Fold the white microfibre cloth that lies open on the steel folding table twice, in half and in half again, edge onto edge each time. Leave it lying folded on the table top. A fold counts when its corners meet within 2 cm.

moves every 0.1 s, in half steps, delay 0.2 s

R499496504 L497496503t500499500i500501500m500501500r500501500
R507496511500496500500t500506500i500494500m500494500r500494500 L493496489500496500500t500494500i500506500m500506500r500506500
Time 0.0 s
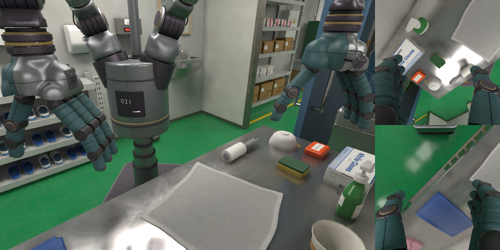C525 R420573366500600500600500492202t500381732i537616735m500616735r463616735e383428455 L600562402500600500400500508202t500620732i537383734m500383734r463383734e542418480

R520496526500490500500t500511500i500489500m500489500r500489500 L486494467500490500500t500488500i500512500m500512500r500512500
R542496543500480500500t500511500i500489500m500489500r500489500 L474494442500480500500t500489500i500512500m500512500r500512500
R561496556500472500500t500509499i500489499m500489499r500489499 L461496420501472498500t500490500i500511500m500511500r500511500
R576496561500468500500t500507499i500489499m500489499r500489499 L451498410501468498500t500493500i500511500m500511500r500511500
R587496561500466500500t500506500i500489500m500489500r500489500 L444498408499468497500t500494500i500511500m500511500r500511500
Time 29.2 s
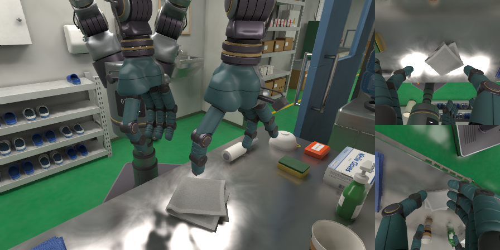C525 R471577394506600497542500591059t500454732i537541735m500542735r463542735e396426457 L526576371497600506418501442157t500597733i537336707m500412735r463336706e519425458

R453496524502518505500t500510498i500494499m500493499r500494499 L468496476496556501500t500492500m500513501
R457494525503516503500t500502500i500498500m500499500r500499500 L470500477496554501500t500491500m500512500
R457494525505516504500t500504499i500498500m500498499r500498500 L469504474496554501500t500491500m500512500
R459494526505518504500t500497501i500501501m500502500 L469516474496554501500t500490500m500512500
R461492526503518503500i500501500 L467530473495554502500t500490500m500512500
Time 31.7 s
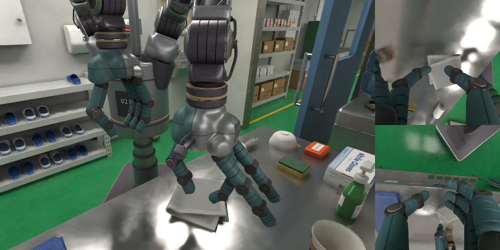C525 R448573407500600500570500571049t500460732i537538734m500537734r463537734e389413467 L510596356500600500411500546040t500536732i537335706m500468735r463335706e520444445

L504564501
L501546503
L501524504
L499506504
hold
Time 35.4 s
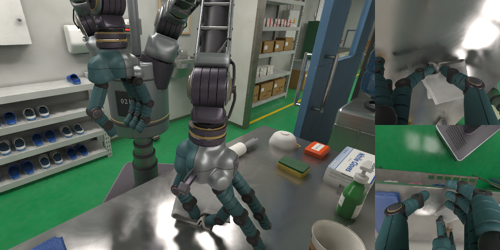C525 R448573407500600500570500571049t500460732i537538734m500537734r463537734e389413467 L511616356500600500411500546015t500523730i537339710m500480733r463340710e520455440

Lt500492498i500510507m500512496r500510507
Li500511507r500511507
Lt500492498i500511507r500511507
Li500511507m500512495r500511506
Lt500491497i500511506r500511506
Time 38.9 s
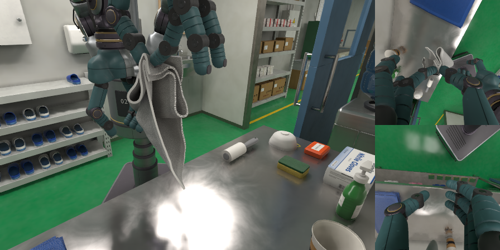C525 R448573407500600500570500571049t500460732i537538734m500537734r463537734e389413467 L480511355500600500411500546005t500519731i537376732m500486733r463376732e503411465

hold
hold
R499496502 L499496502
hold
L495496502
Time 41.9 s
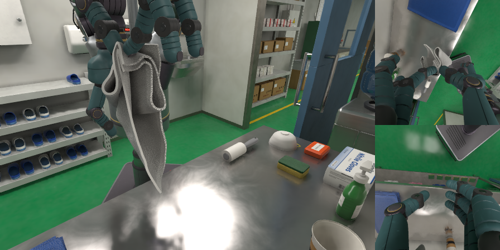C525 R448573407500600500570500571049t500460732i537538734m500537734r463537734e389413467 L472507352500600500411500546005t500519731i537376732m500486733r463376732e498413461

hold
hold
hold
hold
hold
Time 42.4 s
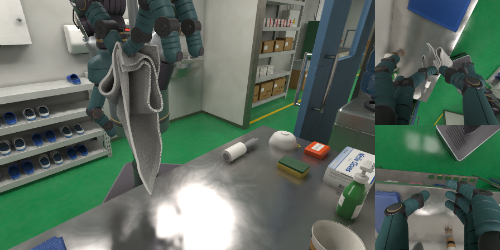C525 R448573407500600500570500571049t500460732i537538734m500537734r463537734e389413467 L472507352500600500411500546005t500519731i537376732m500486733r463376732e498413461

hold
hold
hold
hold
hold
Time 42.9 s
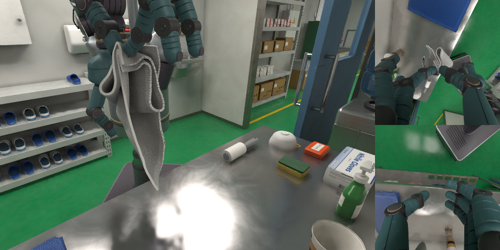C525 R448573407500600500570500571049t500460732i537538734m500537734r463537734e389413467 L472507352500600500411500546005t500519731i537376732m500486733r463376732e498413461

hold
hold
hold
hold
hold
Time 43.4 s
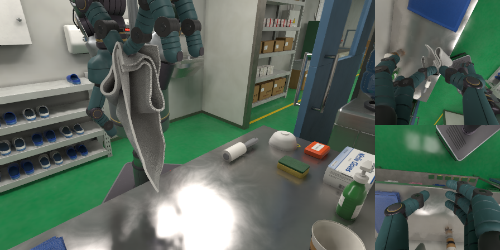C525 R448573407500600500570500571049t500460732i537538734m500537734r463537734e389413467 L472507352500600500411500546005t500519731i537376732m500486733r463376732e498413461

hold
hold
hold
hold
hold
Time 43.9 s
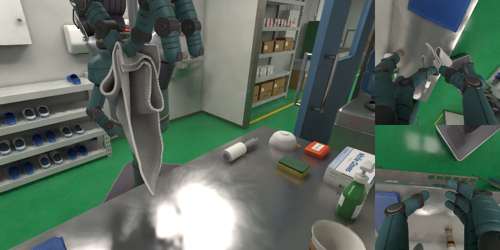C525 R448573407500600500570500571049t500460732i537538734m500537734r463537734e389413467 L472507352500600500411500546005t500519731i537376732m500486733r463376732e498413461

hold
hold
hold
hold
hold
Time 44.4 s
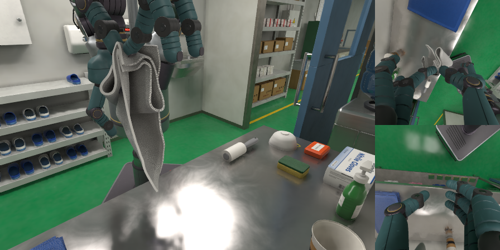C525 R448573407500600500570500571049t500460732i537538734m500537734r463537734e389413467 L472507352500600500411500546005t500519731i537376732m500486733r463376732e498413461

hold
hold
hold
hold
hold
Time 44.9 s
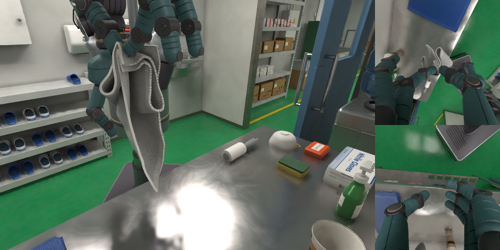C525 R448573407500600500570500571049t500460732i537538734m500537734r463537734e389413467 L472507352500600500411500546005t500519731i537376732m500486733r463376732e498413461

hold
hold
hold
hold
hold
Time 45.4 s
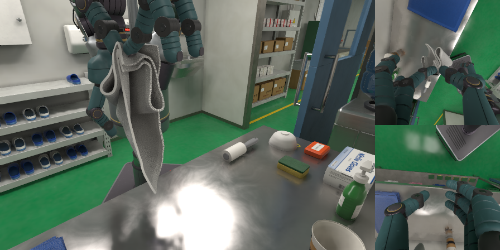C525 R448573407500600500570500571049t500460732i537538734m500537734r463537734e389413467 L472507352500600500411500546005t500519731i537376732m500486733r463376732e498413461

hold
hold
hold
hold
hold
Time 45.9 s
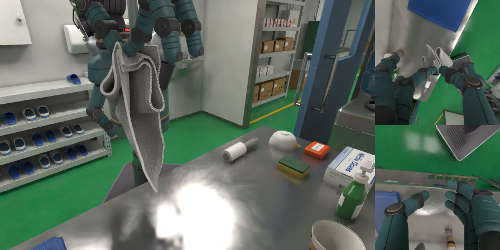C525 R448573407500600500570500571049t500460732i537538734m500537734r463537734e389413467 L472507352500600500411500546005t500519731i537376732m500486733r463376732e498413461

hold
hold
hold
L497514503
L493536502
L491562501e506524479
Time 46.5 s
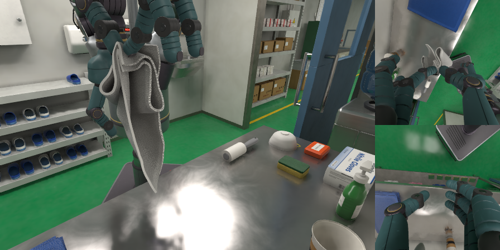C525 R448573407500600500570500571049t500460732i537538734m500537734r463537734e389413467 L472508352500600500411500546005t500519731i537376732m500486733r463376732e498413461

L489582500
L488600504
L489608507
L499610515
L510608525
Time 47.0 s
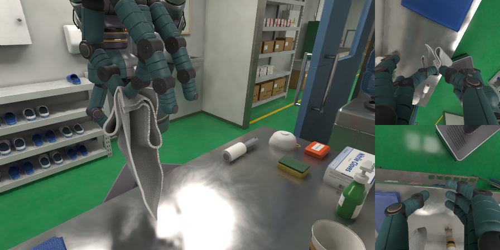C525 R448573407500600500570500571049t500460732i537538734m500537734r463537734e389413467 L469533352500600501411500546005t500519731i537376732m500486733r463376732e499419456

L526598539
L541588551e537508503
L554580557e544504507
L559576559e542504508
L563572561
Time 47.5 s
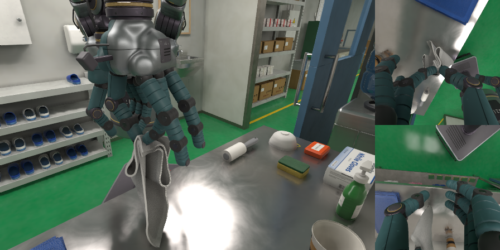C525 R448573407500600500570500571049t500460732i537538734m500537734r463537734e389413467 L478561362501600500411501546005t500519731i537376732m500486733r463376732e506421456

L566570560
L566568560
L566570560
L564574559
L562574558
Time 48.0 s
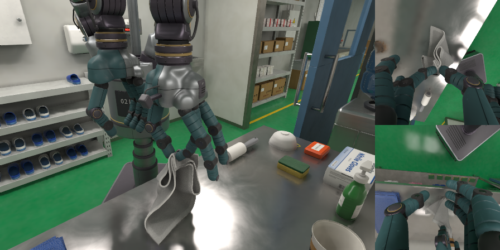C525 R448573407500600500570500571049t500460732i537538734m500537734r463537734e389413467 L495580376500600499411500547005t500519731i537376732m500486733r463376732e514421459

L562576558
L561574556e538534490
L561568556
L556558552
L545542541
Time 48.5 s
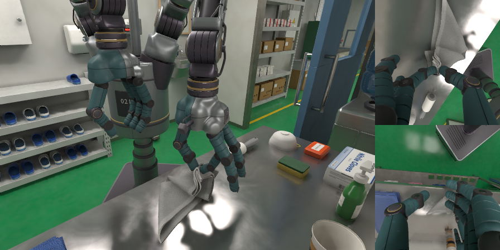C525 R448573407500600500570500571049t500460732i537538734m500537734r463537734e389413467 L512602391500600500411500547005t500519731i537376732m500486733r463376732e524426459

L532526530
L515508516
hold
hold
hold
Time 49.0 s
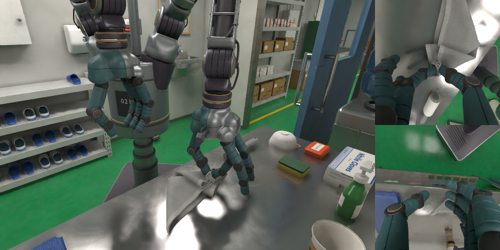C525 R448573407500600500570500571049t500460732i537538734m500537734r463537734e388413467 L522611398500600499411500546005t500519731i537376732m500486733r463376732e530430459

hold
L493502491
L487506483
L482508474
L480508472i500499500
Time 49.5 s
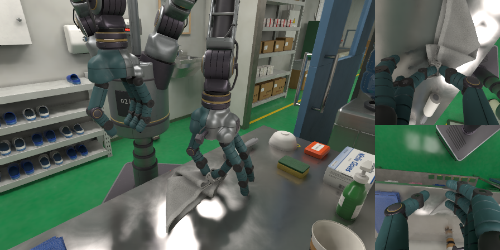C525 R448573407500600500570500571049t500460732i537538734m500537734r463537734e389413467 L521612396500600500411500546004t500519731i537376732m500486733r463376732e529432458

L485502478t500500499i500489495m500501499r500490495
L490494488t500502501i500478488m500497501r500475486
L494478494t500510502i500466478m500488502r500470482
L496460499t500517502i500471480m500481502r500474482
L501434504t500522501i500480485m500476501r500481486
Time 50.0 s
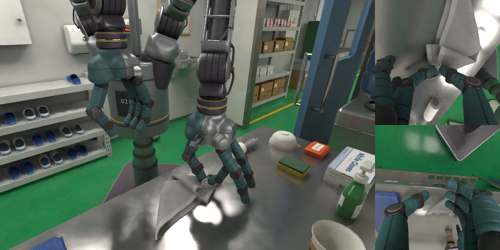C525 R448573407500600500570500571049t500460732i537538734m500537734r463537734e389413467 L517611391500600500411500546010t500521731i537356721m500483733r463354721e526433455

L504414512t500515500m500486500e514456543
L509406522t500506500m500495500
L515408531
L513426528t500498500
L512446521m500501500
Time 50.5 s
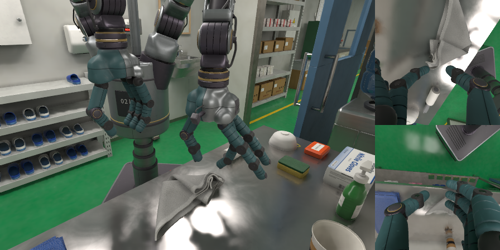C525 R448573407500600500570500571049t500460732i537538734m500537734r463537734e388413467 L519593394501600499411501546049t500540732i537336707m500463735r463336707e528422465

R497498501 L505472515
hold
hold
hold
L490496492500510500500
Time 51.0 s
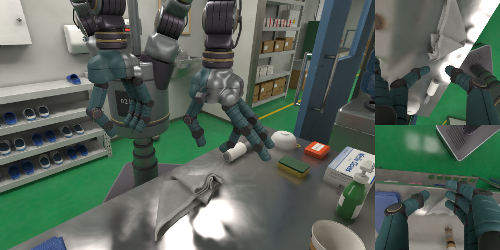C525 R448573407500600500570500571049t500460732i537538734m500537734r463537734e388413467 L521584397500600499411500546046t500539732i537336707m500464735r463336707e529414474

L481498481500520500500t500497499i500502502m500504499r500502502
L469502468500530500500t500499500i500499500m500501500r500499500
L459506455500540500500t500497499i500501501m500504499r500501501
L452506445501548498500t500500501i500500499m500499500r500500499
L447508441500554500500t500500501i500500499r500499499
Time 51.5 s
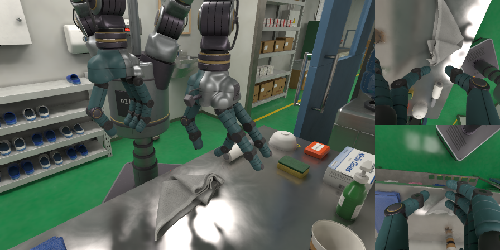C525 R448573407500600500570500571049t500460732i537538734m500537734r463537734e388413467 L515585390500600500424500565043t500537732i537336707m500466734r463336707e528419469

L447508441498554499500t500501500i500495496r500494494
L449510441498554499500i500496497r500494494e495552454
R499496504 L447514441497554501500i500496496r500495495
L449520441497554501500i500497497r500496497
L450526444496554501500r500496496
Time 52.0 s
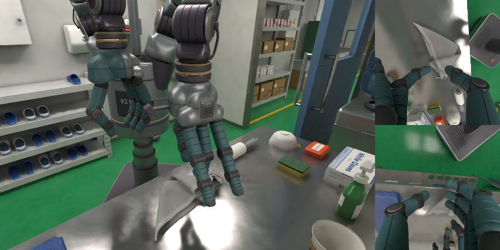C525 R448573407500600500570500571049t500460732i537538734m500537734r463537734e389413467 L502588375500600501463499593044t500537732i537338709m500465734r463340710e527429459

L451532446496552499500i500498498r500495495
L454534452496550499500r500498498
L459534455496546501500
L469526468496534501500
L480516480496524501500
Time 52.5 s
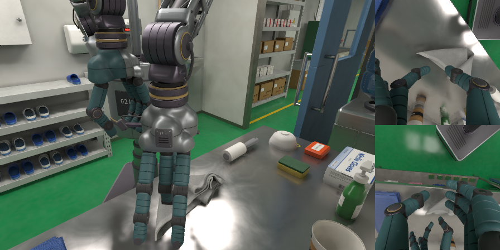C525 R448573407500600500570500571049t500460732i537538734m500537734r463537734e389413467 L489598358500600502518498598044t500538732i537336706m500465734r463335706e521448444

L490506492
L498498499496502501500
hold
hold
L496526505498494499500
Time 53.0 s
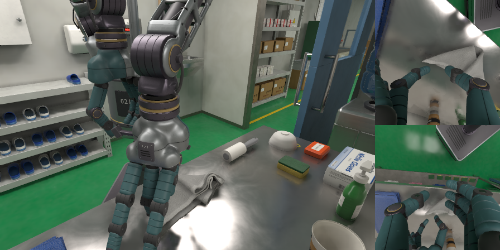C525 R448573407500600500570500571049t500460732i537538734m500537734r463537734e389413467 L486600355500600501529499596044t500538732i537336706m500465734r463336706e520452442

L493552508500488500500e494540481
L492562510500488500500e495546479
L495548507498490499500e493534485
L495526507498494499500e494520492
hold
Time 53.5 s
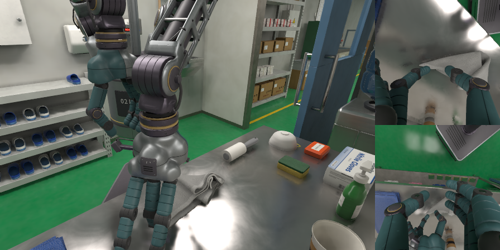C525 R448573406500600500570500571049t500460732i537538734m500537734r463537734e389413467 L485613356500600501521499598044t500538732i537336706m500465734r463336706e519458439

hold
Lt500497499i500503503m500504499r500503503
Lt500494499i500510508m500508498r500510508
Li500510508m500509498r500510508
Li500510508m500505499r500510508
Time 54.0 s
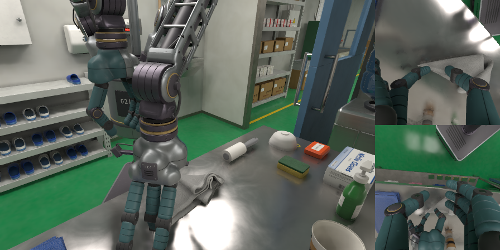C525 R448573407500600500570500571049t500460732i537538734m500537734r463537734e389413467 L485614356500600500520500598039t500536731i537339709m500468733r463339709e519458438

L499498504i500510507r500510507
L499502504i500510507m500499501r500510507
L499504502i500511507m500498501r500510507
L499504502t500500501i500504503r500504503
L497502501i500498499m500498501r500498498
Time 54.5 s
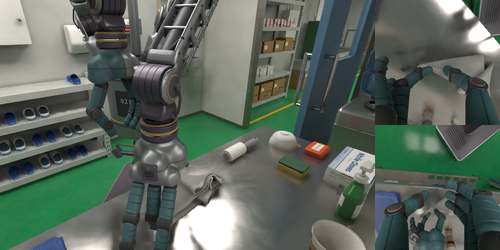C525 R448573407500600500570500571049t500460732i537538734m500537734r463537734e389413467 L485615357500600500520500598031t500532731i537354720m500473733r463354720e519458438

L497502501t500501501i500492495r500493495
Li500491494r500491494
L499500502i500492494r500491494
Li500493495r500493495
Li500495496r500495496
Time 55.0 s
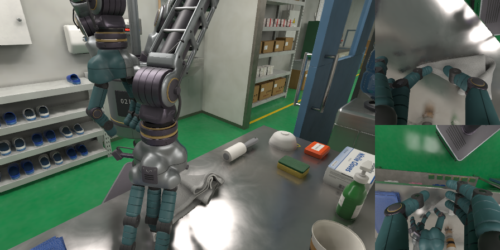C525 R448573407500600500570500571049t500460732i537538734m500537734r463537734e389413467 L485616356500600500520500598032t500532731i537348716m500471733r463347716e518460438

Li500496497r500496497
Li500497498r500497497
Lt500499500i500497498m500500501r500498498
L499500502t500498500i500504503m500502500r500503502
Li500504503m500503500r500509507
L499502504i500504503m500502500r500510508
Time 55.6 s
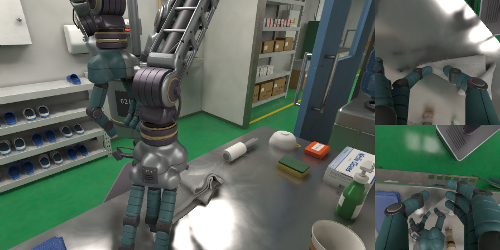C525 R448573407500600500570500571049t500460732i537538734m500537734r463537734e389413467 L485616356500600500520500598032t500532731i537340711m500472733r463342712e518460438

Li500505504r500508506
Li500505503m500499500r500502501
Lt500499500i500502501m500501500r500497498
Lt500495499i500501500m500506499r500498498
L497502501t500490497i500506504m500513496r500505503
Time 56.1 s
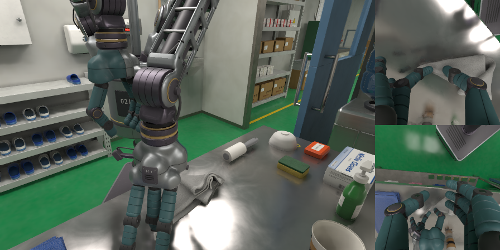C525 R448573407500600500570500571049t500460732i537538734m500537734r463537734e389413467 L485616356500600500520500598028t500530731i537349718m500474733r463352719e518460438

Lt500488496i500511507m500516494r500511507
Lt500489497i500511507m500514495r500511507
L499500502t500492498i500511507r500511506
L499500502t500494499i500511506m500506499r500511506
Lt500494499i500511506m500507499r500511506
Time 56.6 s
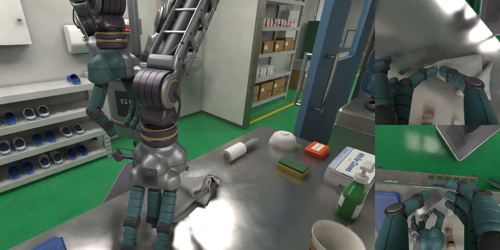C525 R448573407500600500570500571049t500460732i537538734m500537734r463537734e389413467 L485617356500600500520500598003t500520728i537359723m500488729r463360724e518460438

L499500502t500494499i500510505r500509505
L499502502i500508504r500507504
Lt500493499m500507498r500505502
Lt500492498m500509497
hold
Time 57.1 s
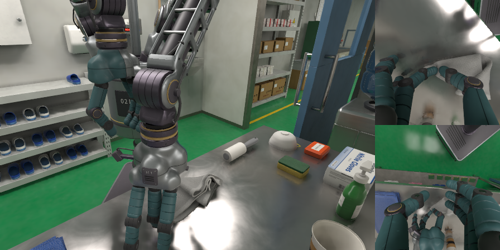C525 R448573407500600500570500571049t500460732i537538734m500537734r463537734e389413467 L485617356500600500520500598002t500519730i537375732m500489730r463375732e518460438

Lt500491497m500510496
hold
L499502502
Lm500511496
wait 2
L499482502m500510497
L499464504t500493498m500507498
L501438504t500494498m500506498
L502416507t500494498m500506498
L507396509m500505498
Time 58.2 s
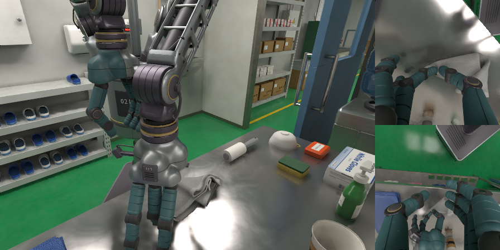C525 R448573407500600500570500571049t500460732i537538734m500537734r463537734e389413467 L485613356500600500520500598001t500518730i537375732m500489731r463376732e519457439

L512390515m500505499
L515388518t500495499e518450534
L516390521m500504499e519454536
L520392520m500505498e513456534
L516390521t500495498e509456535
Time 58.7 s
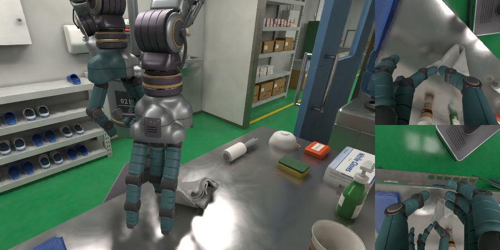C525 R448573407500600500570500571049t500460732i537538734m500537734r463537734e389413467 L488585360500600498520502598001t500518731i537375732m500488732r463376732e523436451

L513388517e506460532
L508386513e501464528
L503388510t500495498e496470524
L496388505
L490388499
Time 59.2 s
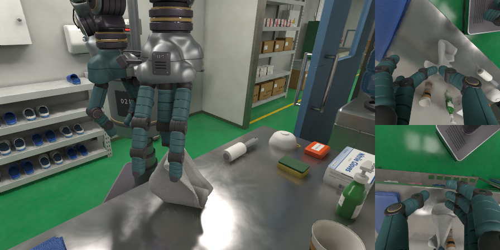C525 R448573407500600500570500571049t500460732i537538734m500537734r463537734e389413467 L493555364500600498520502598001t500518731i537375732m500488732r463376732e525422464

L481386493
L469390487
L460398481
L450410474
L442426471
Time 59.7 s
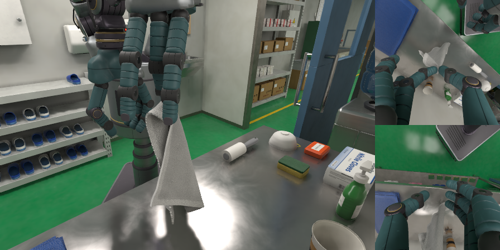C525 R448573407500600500570500571049t500460732i537538734m500537734r463537734e389413467 L490529363500600499520501598001t500518731i537375732m500488732r463376732e521416468

L449446476e467522463
L464462483
L481478493
hold
hold
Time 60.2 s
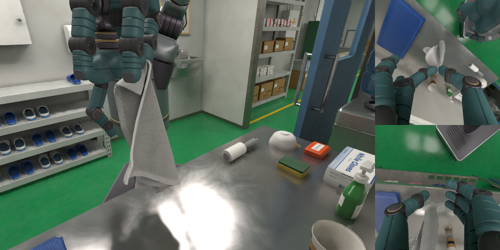C525 R448573407500600500570500571049t500460732i537538734m500537734r463537734e389413467 L478511355500600500520500598001t500518731i537375732m500488732r463376732e512417462

hold
hold
L497496501
hold
hold
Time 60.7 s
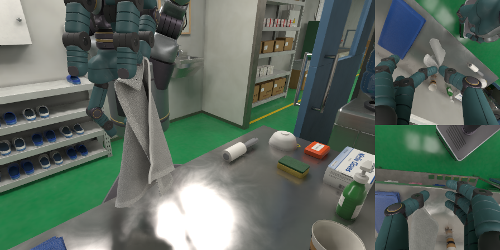C525 R448573407500600500570500571049t500460732i537538734m500537734r463537734e389413467 L477511355500600500520500598001t500518731i537375732m500488732r463376732e512417462

hold
hold
hold
hold
hold
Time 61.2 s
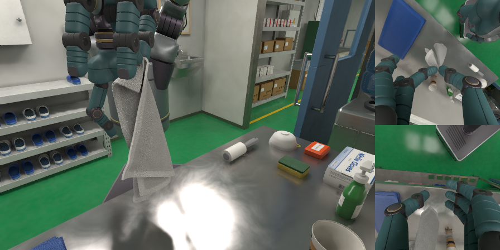C525 R448573407500600500570500571049t500460732i537538734m500537734r463537734e389413467 L477511355500600500520500598001t500518731i537375732m500488732r463376732e512417462

hold
hold
hold
hold
hold
